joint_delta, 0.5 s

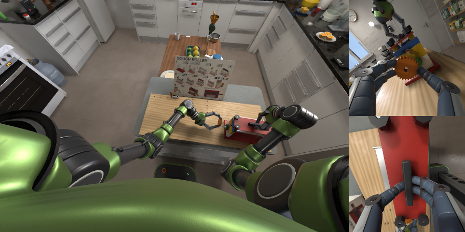R joints 37 7 129 21 -100 157, 432 -437 1078, 0 0 -100, -100 6 0, 9, tips 0 -11 144, 12 16 146, -12 16 146. L joints -28 19 67 65 -95 -40, 457 -235 1002, -5 -100 0, -76 4 -65, 41, tips 0 29 145, 12 -29 146, -12 -29 147. Torso joints 709. Base. Head 8 62. Camera 98 5 1696, 46 6 -88, 13 -99 0

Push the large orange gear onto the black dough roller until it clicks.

R500499503502500501491t500530480i500473486m500473486 L475489531507520528486t500483495i500514496m500514496
